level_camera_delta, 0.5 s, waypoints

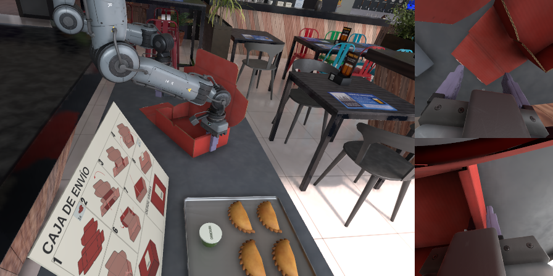R 80 546 775, 0 100 0, 65 0 -76, 13. L -150 461 1054, 0 100 -1, -20 -1 -98, 80. Base. Camera 566, 7 55 83, 99 -12 0

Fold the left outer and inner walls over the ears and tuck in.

R520500472500504500493 L459543573501412500500 B499500500
